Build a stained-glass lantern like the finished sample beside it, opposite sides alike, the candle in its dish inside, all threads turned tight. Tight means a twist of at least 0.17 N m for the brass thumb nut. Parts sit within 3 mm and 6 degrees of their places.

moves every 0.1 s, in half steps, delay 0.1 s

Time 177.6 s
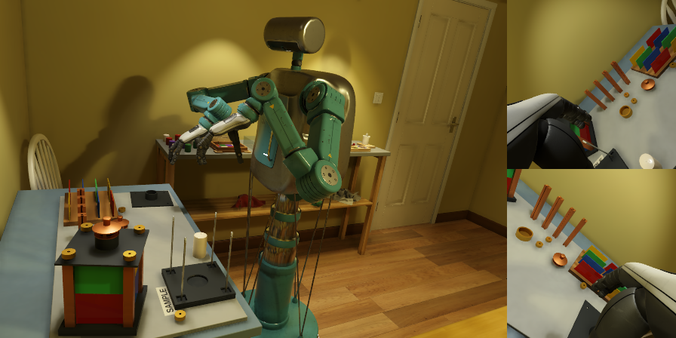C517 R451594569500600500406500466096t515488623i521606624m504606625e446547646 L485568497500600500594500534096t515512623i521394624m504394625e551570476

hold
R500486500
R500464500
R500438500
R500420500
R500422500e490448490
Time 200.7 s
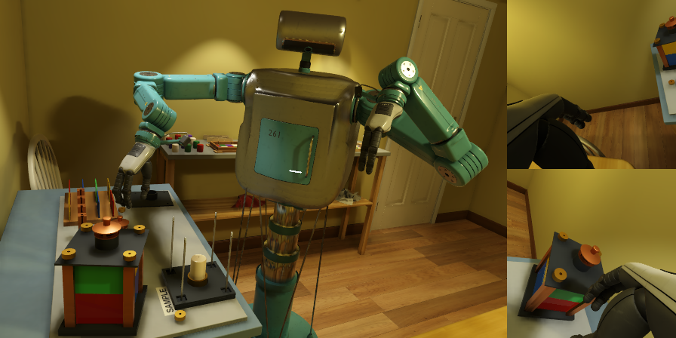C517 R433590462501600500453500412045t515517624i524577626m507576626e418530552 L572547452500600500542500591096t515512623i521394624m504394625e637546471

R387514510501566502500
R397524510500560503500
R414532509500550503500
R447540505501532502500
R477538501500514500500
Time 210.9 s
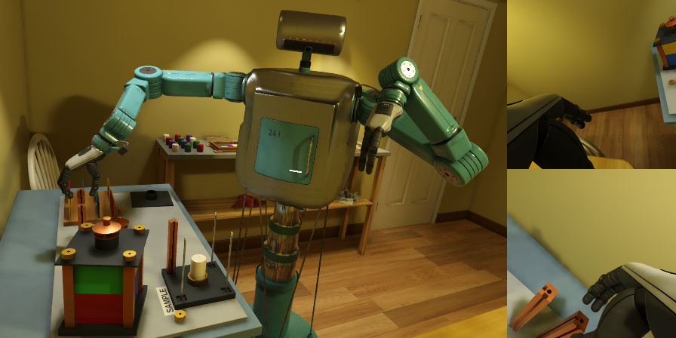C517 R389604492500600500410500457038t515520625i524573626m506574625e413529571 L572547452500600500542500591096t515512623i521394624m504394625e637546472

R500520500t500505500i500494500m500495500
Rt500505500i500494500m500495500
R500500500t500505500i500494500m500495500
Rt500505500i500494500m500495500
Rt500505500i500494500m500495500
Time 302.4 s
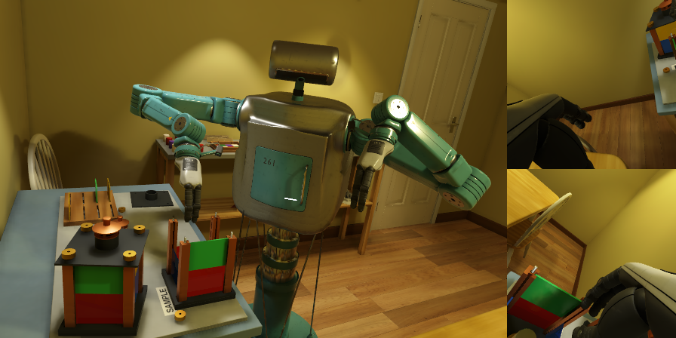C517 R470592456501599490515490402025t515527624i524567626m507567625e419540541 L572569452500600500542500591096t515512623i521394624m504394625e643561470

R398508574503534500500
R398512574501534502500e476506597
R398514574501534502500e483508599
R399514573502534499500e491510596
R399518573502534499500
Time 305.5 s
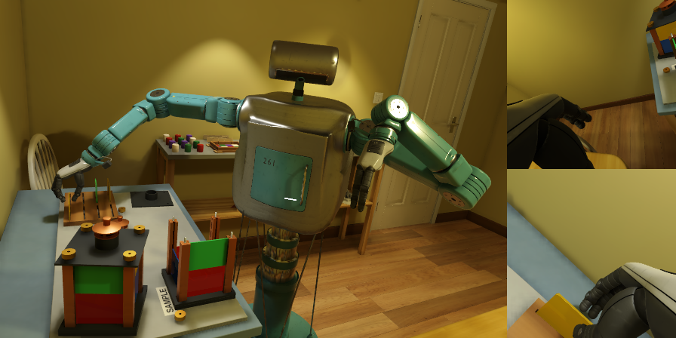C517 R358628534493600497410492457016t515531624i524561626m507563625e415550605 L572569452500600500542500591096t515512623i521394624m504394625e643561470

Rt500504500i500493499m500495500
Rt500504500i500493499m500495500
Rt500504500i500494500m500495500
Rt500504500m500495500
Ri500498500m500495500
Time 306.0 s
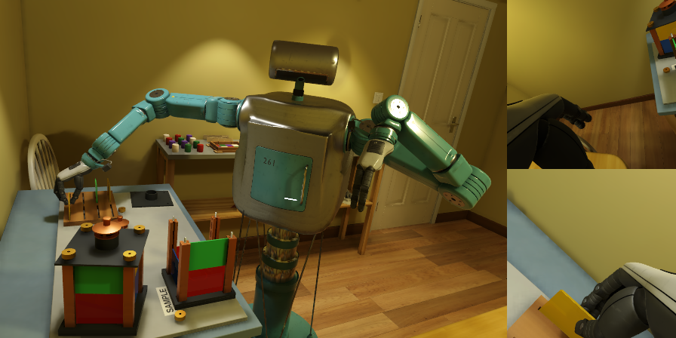C517 R358629534492600497410492457002t516536625i524552626m507555626e415550604 L572569452500600500542500591096t515512623i521394624m504394625e643561470

Rt500506498i499496498m500498498
Rt501513495i498493497m499496497
R500496500t502518493i497491496m499494496
R500476500
R503450497500496500500i497489496m499493497
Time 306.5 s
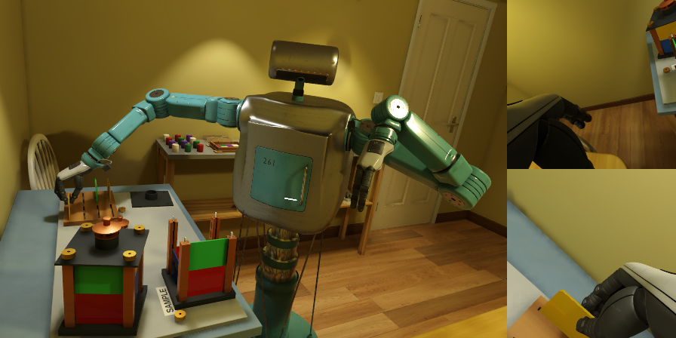C517 R358628534493600497410492457000t515539624i524551626m506552625e415550604 L572569452500600500542500591096t515512623i521394624m504394625e643561470

R525430487500482500500
R551422474500466500500
R578430459500448500500
R596444450500436500500
R603452443499430498500e507502515
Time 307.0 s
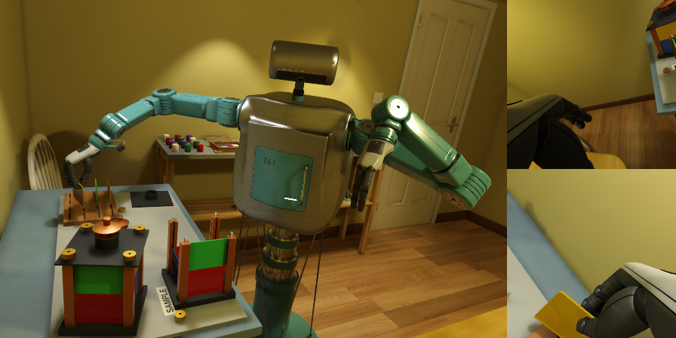C517 R371611528493600495426491433000t515538624i524551626m506552625e418549612 L572569452500600500542500591096t515512623i521394624m504394625e643561470

R606456443499428498500e501504502
R608458442499426498500e494500489
R608462442500426500500e485496476
R607464441502426499500
R608464439500424497500
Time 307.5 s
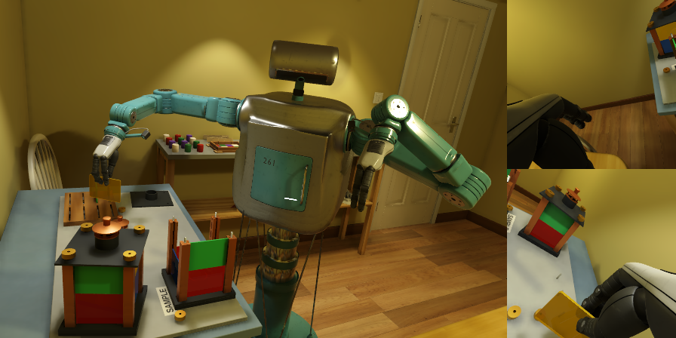C517 R400599513498600492484491402000t515538624i524550626m506552625e418548612 L572569452500600500542500591096t515512623i521394624m504394625e643561470

R610466438500424497500
R611466440499426498500
R611466440499426498500
R608468439502426499500e476482398
R608468439502426499500e483476385
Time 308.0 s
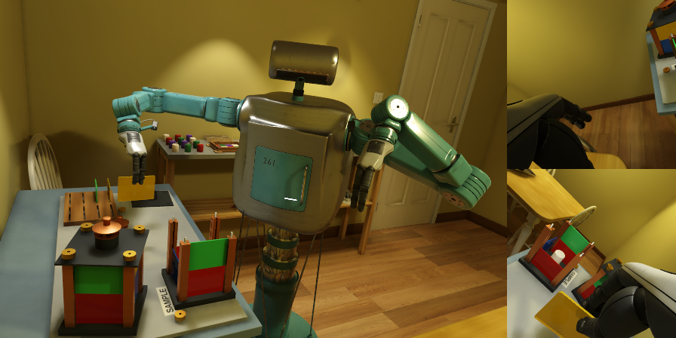C517 R429590497504600492550491414000t515538624i524550626m506552625e411546594 L572569452500600500542500591096t515512623i521394624m504394625e643561470

R608468439500426500500
R609470441500426500500
R609472441500426500500
R609474441499426498500e535484354
R609476441499428498500e552484353
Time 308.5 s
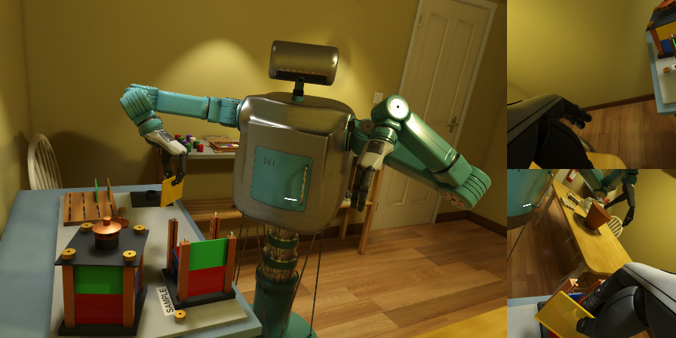C517 R459582482507600497594492466000t515538624i524550626m506552625e411541560 L572569452500600500542500591096t515512623i521394624m504394625e643561470

R609476441500428500500e572490352
R609482441500428500500e592496357
R603492443500432500500e608496370
R591502451500440500500e613498392
R560520469498460501500
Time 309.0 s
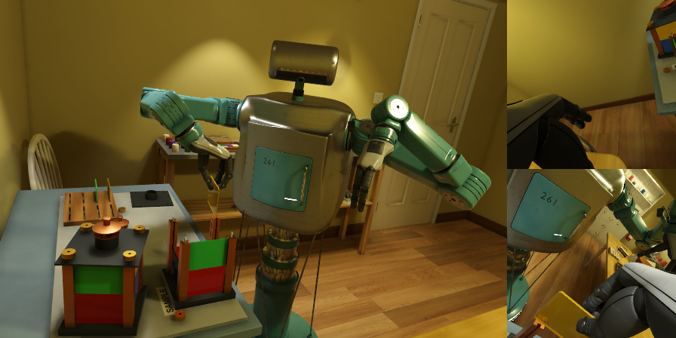C517 R487577467508600503595491530000t515538624i524550626m506552625e433538522 L572569452500600500542500591096t515512623i521394624m504394625e643561470

R527534486497482500500
R505526496t502517494i497489495m500494497
R500510500500500500500
hold
hold
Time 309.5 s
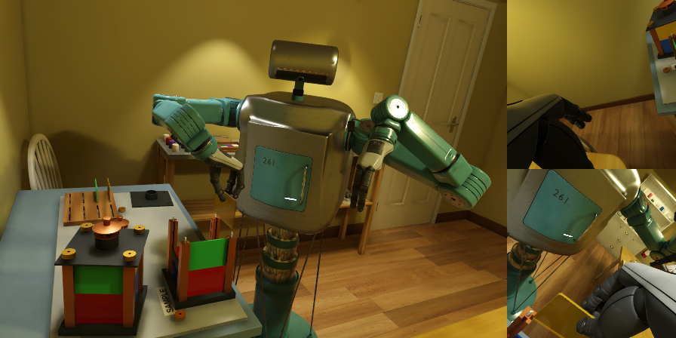C517 R493583464508600504590491543000t515538624i524549625m506552625e444541513 L572569452500600500542500591096t515512623i521394624m504394625e643561471

R502502499500510500500
R503506500500520500500
R503510500500518500500
R501510502500512500500
R500512500500506500500
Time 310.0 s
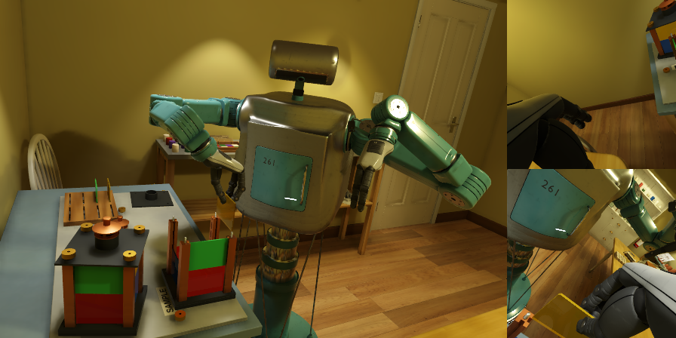C517 R493584464508600503594492533000t515538624i524549625m506552625e441542515 L572569452500600500542500591096t515512623i521394624m504394625e644561471

R500512500
R500514500
R500514500
R500514500
R500512500
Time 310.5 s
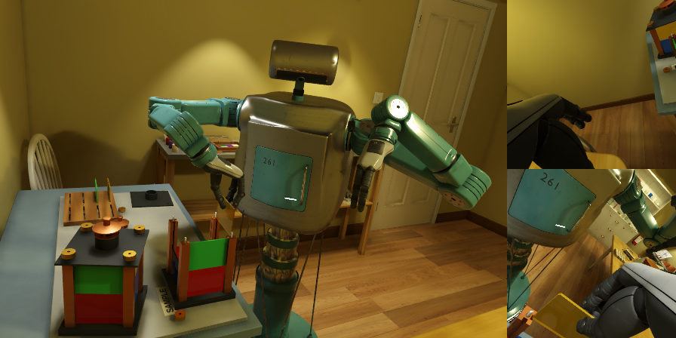C517 R494588464508600503595492531000t515538624i524549625m506552625e440544516 L572569452500600500542500591096t515512623i521394624m504394625e644561471

R500508500
hold
hold
hold
R498520501497502497500
R497542503496502495500e488520507
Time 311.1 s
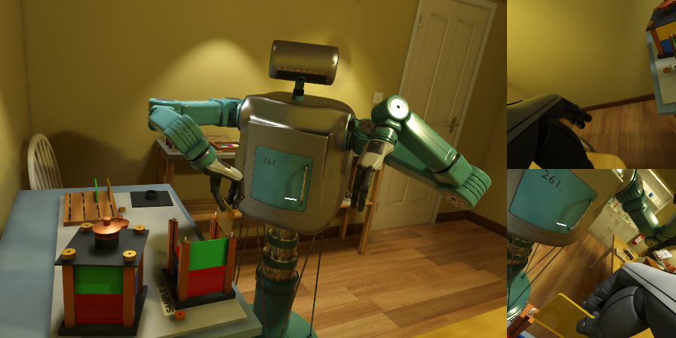C517 R494589464508600503595492531000t515538624i524549625m506552625e440545516 L572569452500600500542500591096t515512623i521394624m504394625e643561471

R497558503t503518493e492526506
R498560501499500498500e498528501
R500548500
R500534500
R500524500
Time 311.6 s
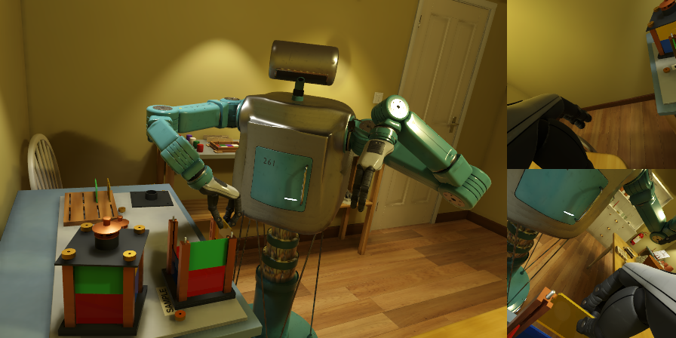C517 R493602464510599501595490530000t515538624i524549625m506552625e438551517 L572569452500600500542500591096t515512623i521394624m504394625e643561470

R500520500
hold
R500502500
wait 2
Rt502509497i498495498m500497498
Rt500499500i500499500m500499500
Ri500501500m500501500
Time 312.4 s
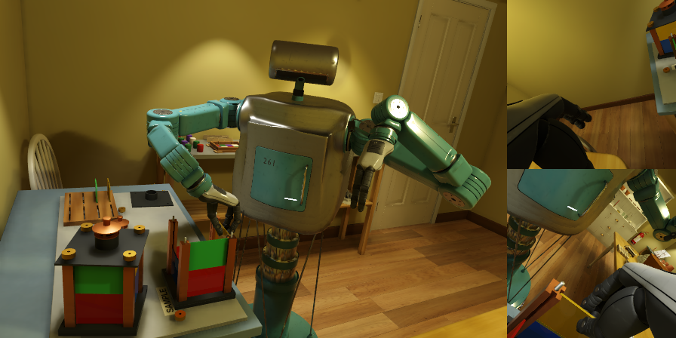C517 R493606464510599501595490530000t515538624i524550625m506553625e439554517 L572569452500600500542500591096t515512623i521394624m504394625e643561470

R500496500t500499500i500501500m500502500
R500478500t500499500i500503500m500502500
R495456504500502500500t500498500i501507501m500503500
R477442522500516500500t501492499i501515499m500509500
R454440545497534500500t501488500i501521499m500512500e422462575
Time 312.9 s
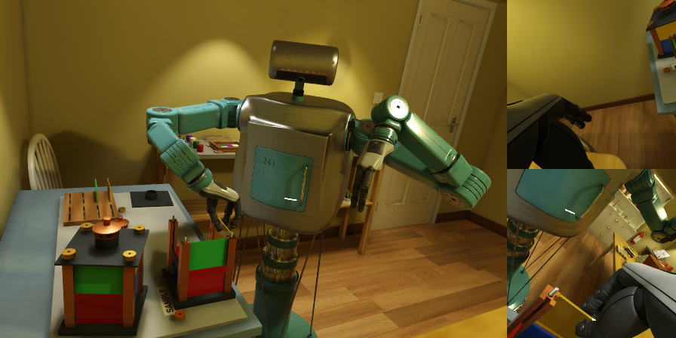C517 R493602465510599501595490530003t514535625i524550626m506555625e438552518 L572569452500600500542500591096t515512623i521394624m504394625e643561470

R429456569497550500500t500492500i500516499m500510500e401464615
R418476583497560500500t500497500i499507499e402476645
R415492588497564500500i499500500e417488664
R413500590497564500500e439494672
R413506590497564500500e462500674
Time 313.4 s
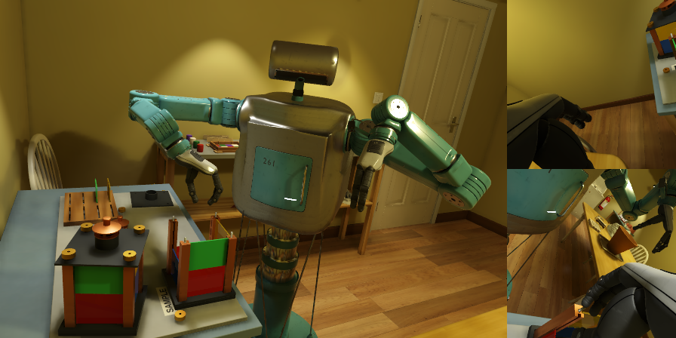C517 R474592482508599493598491485028t515525624i524568625m506567625e415544549 L572569452500600500542500591096t515512623i521394624m504394625e643561470

R415508588498564501500e484504669
R415512588498564501500
R414512587498564504500
R414514587498564504500
R415516586500564503500
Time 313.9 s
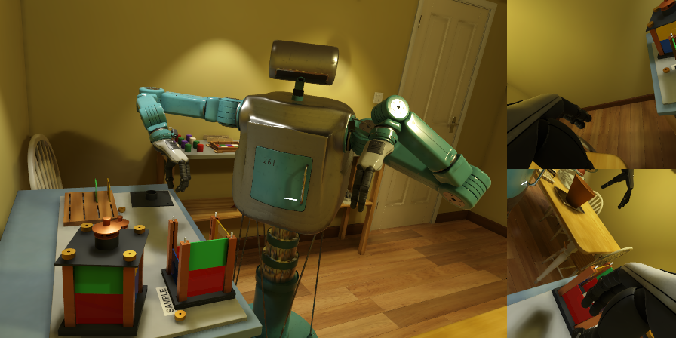C517 R451595505501599487573490432027t515526624i524568625m506568625e411546594 L572569452500600500542500591096t515512623i521394624m504394625e644561471

R415518586500564503500e566518630
R415518586501564504500
R415518586501564504500
R415520586501564504500e579506583
R414520584501564504500e574508568
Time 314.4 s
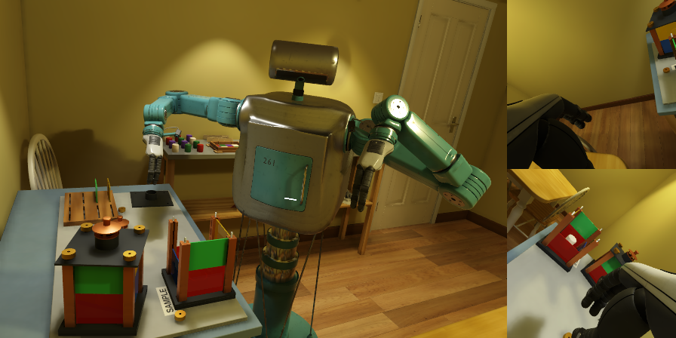C517 R427599528490599488522491403027t515526624i524568625m506568625e429550628 L572569452500600500542500591096t515512623i521394624m504394625e643561470

R414520584502564506500e566506552
R414522584502564506500e556508537
R415524583501564504500e548512530
R414524581503564503500e535520520
R415526583504564505500e523526509
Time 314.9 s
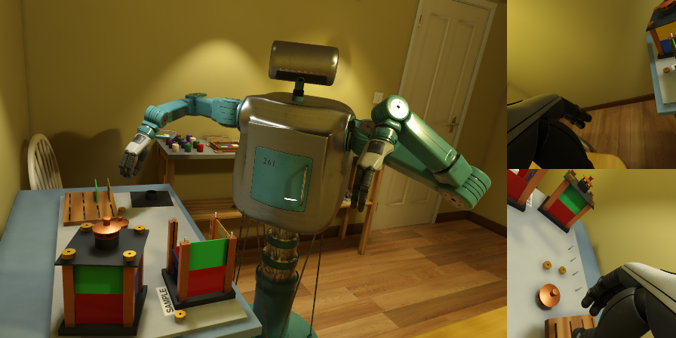C517 R404605550482598497463491407027t515526624i524568625m506568625e446552641 L572569452500600500542500591096t515512623i521394624m504394625e643561470

R414528581504562505500e513526503
R414532578504562502500e500528497
R420536573504558502500e491530492
R433540563504550502500e489530486
R456542541504532502500
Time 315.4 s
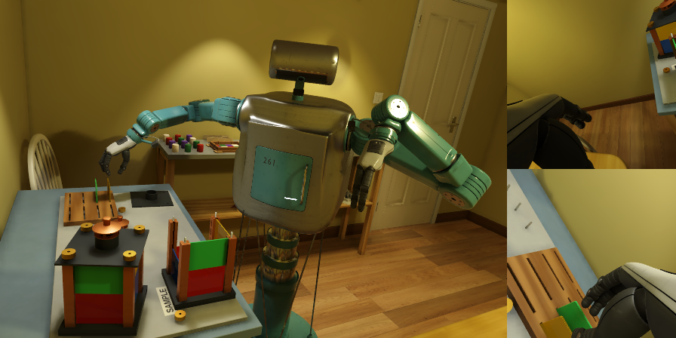C517 R381613572483598511419492442027t515526624i524568625m506568625e449559642 L572569452500600500542500591096t515512623i521394624m504394625e644561471

R478538518503516503500
R491524505
hold
hold
hold
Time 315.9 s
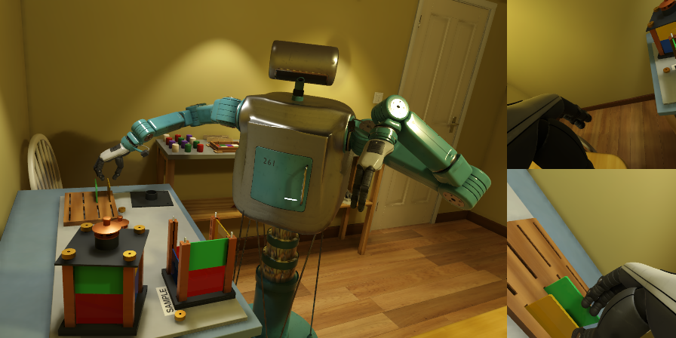C517 R375621578483597515411492455027t515526624i524568625m506568625e447563640 L572569452500600500542500591096t515512623i521394624m504394625e643561470

R502500499
hold
R500510500t500504500i500496500m500495500
R499528498
R500540497t500504500i500496500m500495500
R500538500t500504500i500496500m500495500
R500524500i500496500m500495500
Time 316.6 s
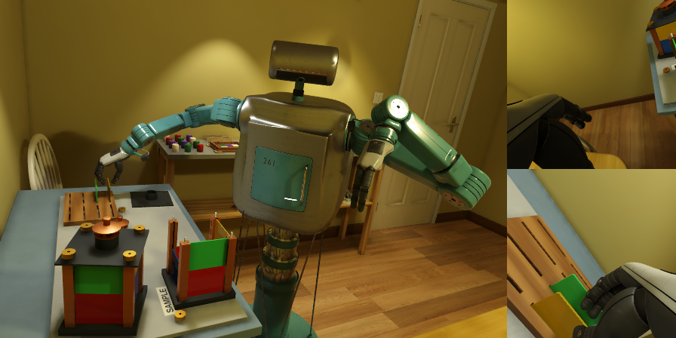C517 R375626578483597515411492455019t515529624i524564625m506563625e446564639 L572569452500600500542500591096t515512623i521394624m504394625e643561470

R500510500t500503500i500496500m500495500
Rt500503500i500495500m500495500
Rt500504500i500495500m500495500
Rt500504500i500495500m500495500
Rt500504500i500495500m500495500
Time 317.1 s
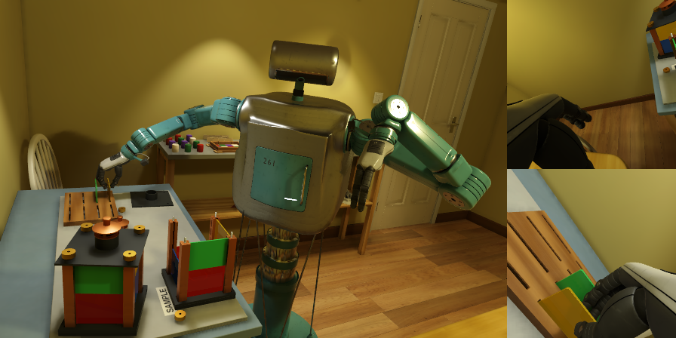C517 R375629578483597515411492455007t515534624i524557625m506555625e446565639 L572569452500600500542500591096t515512623i521394624m504394625e643561470

Rt500504500i500495500
Rt499500500i500498500m500499499
Rt500506498i499498499m500496498
Rt501513495i498495497m499493496
Rt502518493i498493496m499492495
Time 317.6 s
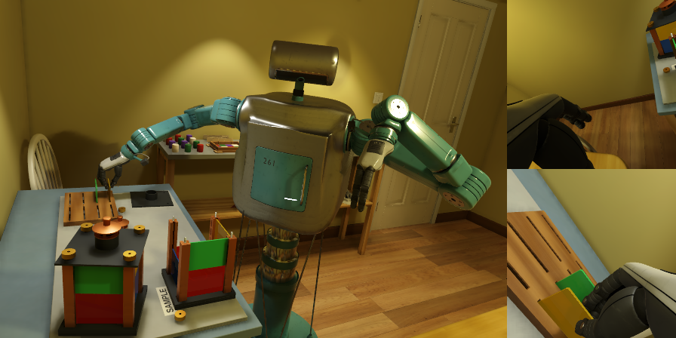C517 R375629578483597515411492455001t515537624i524552625m506552625e446565639 L572569452500600500542500591096t515512623i521394624m504394625e643561470

R501500502m499492495
Rm499491496
Rm499491496
hold
Ri498493498
R500498500
R502478499
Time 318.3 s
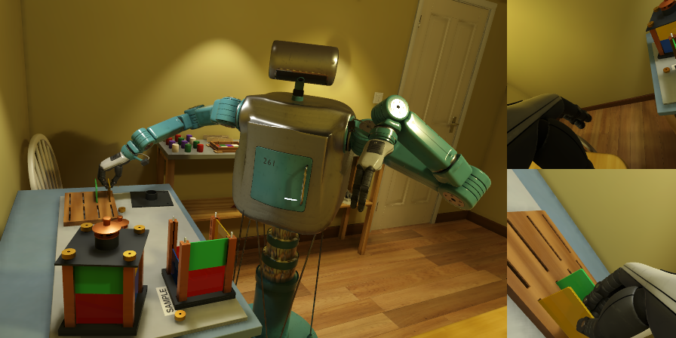C517 R375629578483597515411492455000t515539624i523552624m506551625e446565639 L572569452500600500542500591096t515512623i521394624m504394625e643561470

R502454496500498500500e504490505
R515434480500486500500
R529426460500472500500
R547432438502456499500e497464505 Le500502500
R560444419502442499500e492470499
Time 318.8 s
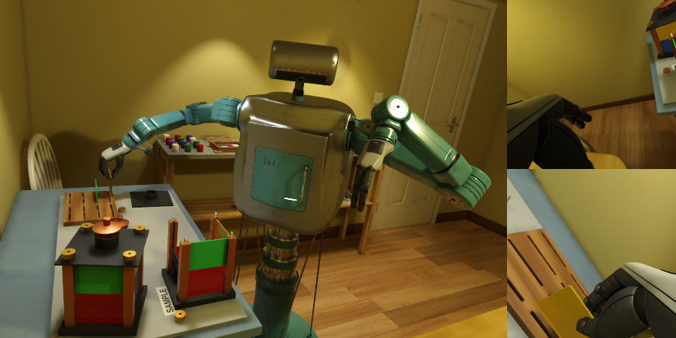C517 R378616574482597513416492446000t515539624i523552625m506551625e447560641 L572569452500600500542500591096t515512623i521394624m504394625e643561470

R566454410499436498500
R567460408499434498500
R566462407500432500500e464476478
R566464407500432500500
R567464406499432498500
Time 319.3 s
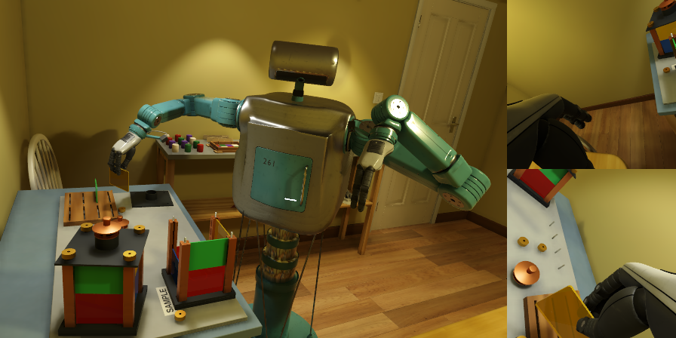C517 R395604551478597502459493409000t515539624i523552625m506551625e442552638 L572569452500600500542500591096t515512623i521394624m504394625e643561470

R569466407499432498500
R566466407499432498500e439498444
R566468407499432498500e434500430
R567470406500432500500e431496417
R567470406500432500500t501516494i499493497
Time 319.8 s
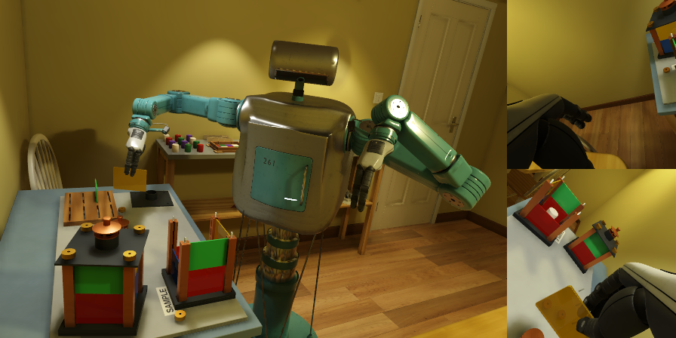C517 R414594525482598488521492403000t515539624i523552625m506551625e426549624 L572569452500600500542500591096t515512623i521394624m504394625e643561470

R565468405500432500500
R565470405499432498500
R566470404499432498500
R566472404500432500500
R568472403498432501500
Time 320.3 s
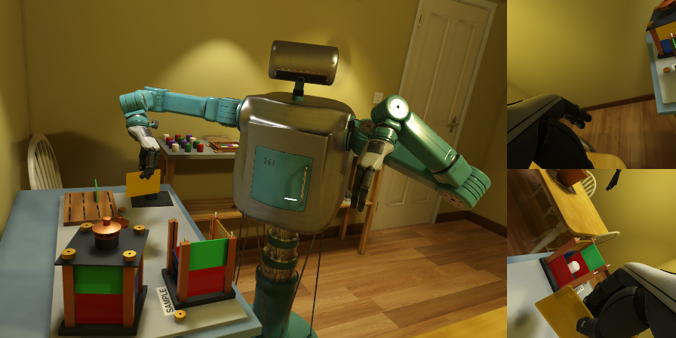C517 R432586499492598480575492434000t515539624i523552625m506551625e411545593 L572569452500600500542500591096t515512623i521394624m504394625e643561470

R568474403497432500500e501478347
R568476403499432498500
R566476401498432501500
R568480400498430501500
R566484401498432501500
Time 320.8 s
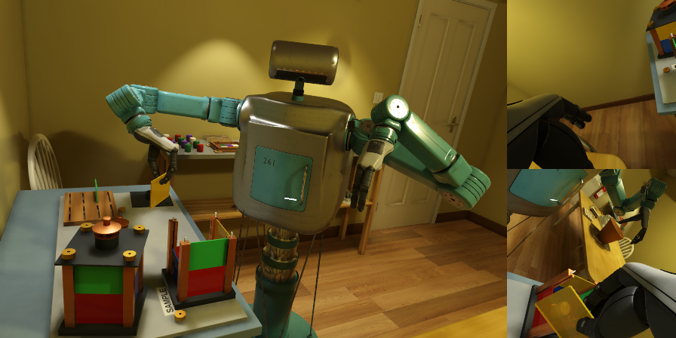C517 R451579474506598479599492492000t515539624i523552625m506551625e414541551 L572569452500600500542500591096t515512623i521394624m504394625e643561470

R559494415498442501500e599488353
R548502429498452501500
R535512448498464501500
R520528471498480501500
R508530488500492503500
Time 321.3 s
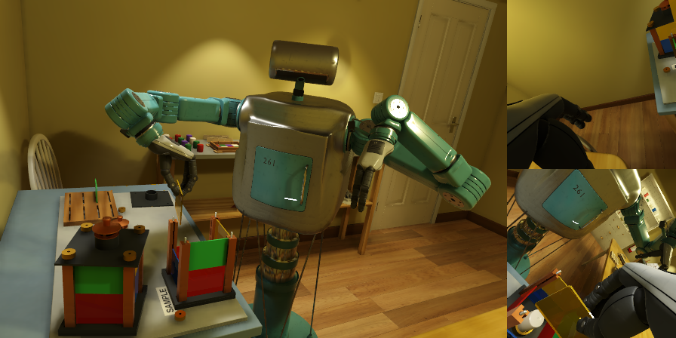C517 R466579453516597484591491541000t515539624i523552625m506551625e440540516 L572569452500600500542500591096t515512623i521394624m504394625e643561470

R500518497
R499504498
hold
hold
hold
R498506501500494500500
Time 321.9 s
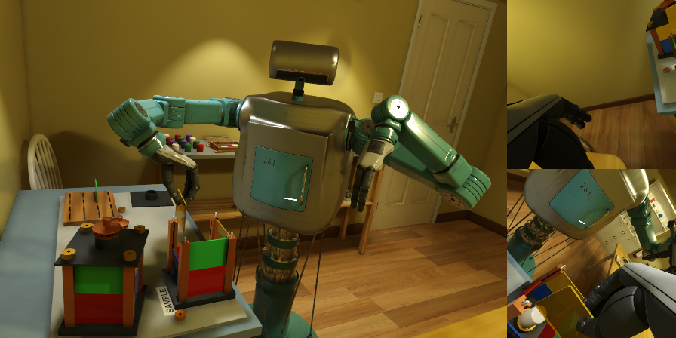C517 R467583452516598485589492545000t515539624i523552625m506551625e443542514 L572569452500600500542500591096t515512623i521394624m504394625e643561470

R498510504500488500500
R500514503500490500500t500516494i499494497
R498516501
R498516501
R500514500
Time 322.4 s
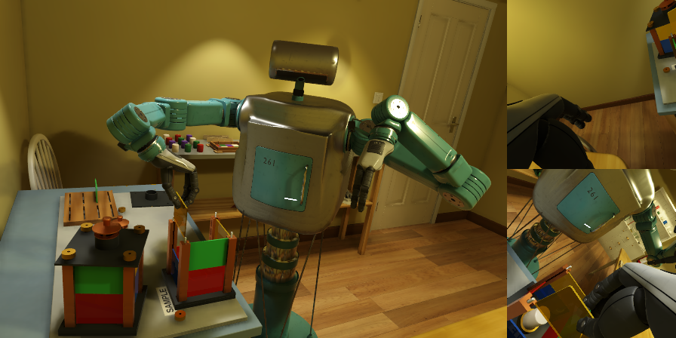C517 R467585452517598486586492550000t515539624i524552625m506551625e445543512 L572569452500600500542500591096t515512623i521394624m504394625e643561470

R500514500
R500514500
R500510500
hold
hold
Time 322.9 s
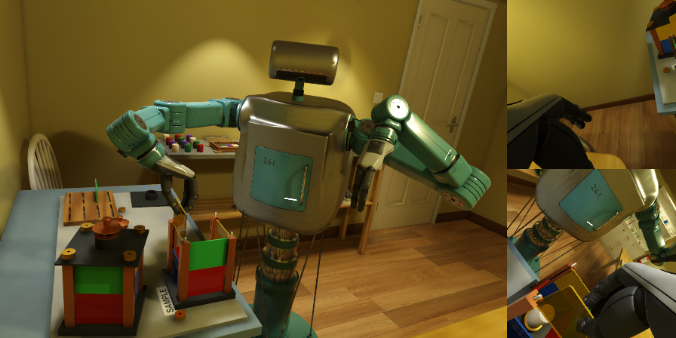C517 R467589452517598486586492550000t515539624i524552625m506551625e445545513 L572569452500600500542500591096t515512623i521394624m504394625e643561470

hold
R498520501500500497500
R498542501498500494500
R497556500
R499558498
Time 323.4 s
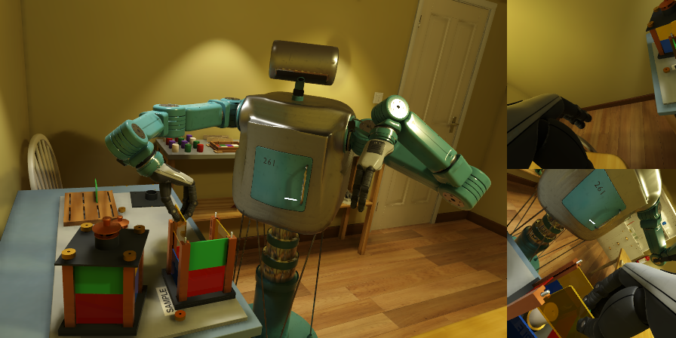C517 R467595452519597485586491550000t515539624i524552625m506551625e444548513 L572569452500600500542500591096t515512623i521394624m504394625e643561470

R502548499
R500534500
R500524500
R500520500
R501512502
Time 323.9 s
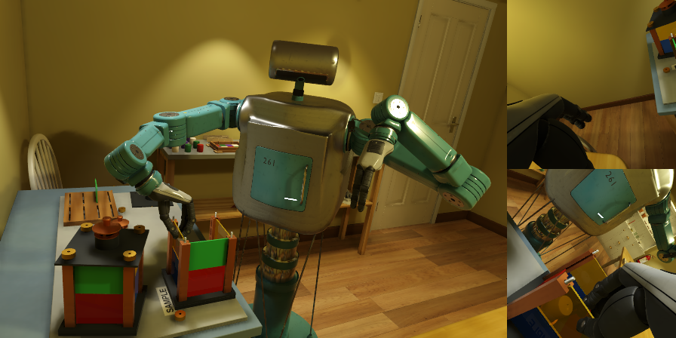C517 R467606452519597485586491550000t515539624i524552625m506551625e445554513 L572569452500600500542500591096t515512623i521394624m504394625e643561470

Ri498494498m500491495e499494498
hold
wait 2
R500500500t500512496i499496498m498493496
R500498500t500504499i500499500m499498499
Rt500499500i500501500m500501500
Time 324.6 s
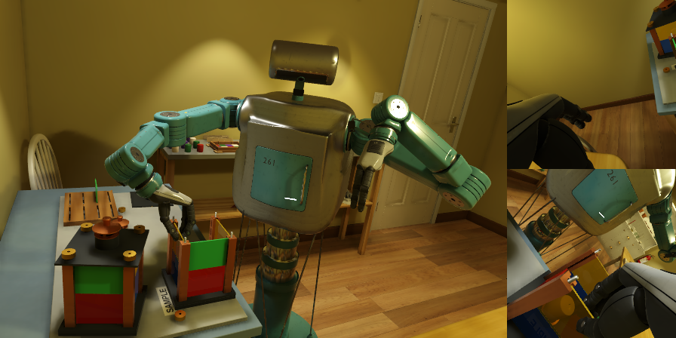C517 R467606452519597485586491550000t515538624i524552625m507551625e445554513 L572569452500600500542500591096t515512623i521394624m504394625e643561470

R500496500t500499500i500501500
R500476500t500498500i500502500m500502500
R497454503500502500500t500498500i500503500m500502500
R481446521501516502500t500495500i500506500m500507500
R465450542503532500500t500489500i500512500m500514500
R448458563503546500500i500511500m499513500e390476606
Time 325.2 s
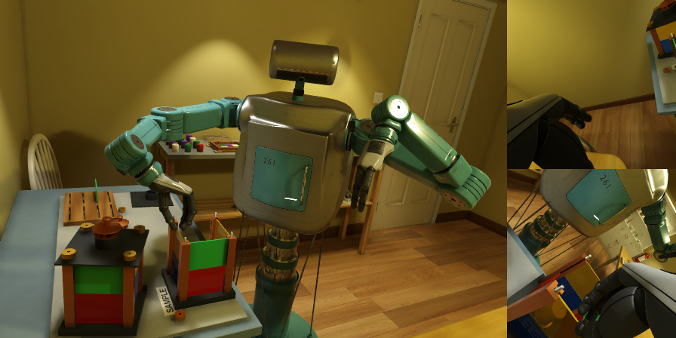C517 R465599454518597484588491546006t515534624i524556625m508555625e440550516 L573569452500600500542500591096t515512623i521394624m504394625e643561470

R435472582504560499500t500495500e390480637
R427486597504570499500e401488662
R422498600504572499500e426494668
R422506600506572498500e452498664
R424508599507574496500i500501500e473498665
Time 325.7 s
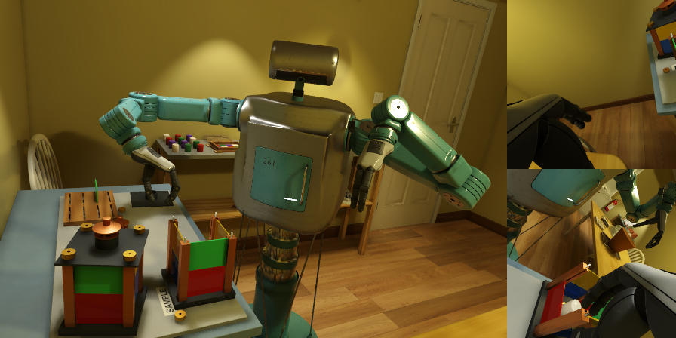C517 R447592475507598480599491492027t515526624i524567625m507568625e413546553 L572569452500600500542500591096t515512623i521394624m504394625e643561470

R424512599507574496500
R421514599506572498500
R420514597505572496500
R420516597505574496500
R420518597505574496500
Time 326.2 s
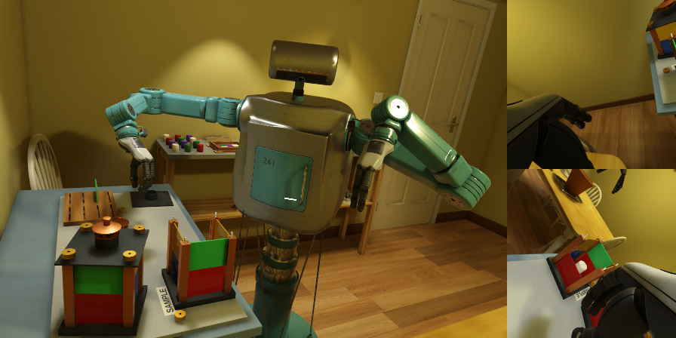C517 R425595501497599484571491431027t515526624i524568625m507568625e411547594 L572569452500600500542500591096t515512623i521394624m504394625e643561470

R420520597503574495500
R420520597502574496500e557504598
R420522597502572496500e557504582
R421522596501572494500e557496572
R420524597501574494500e553492558
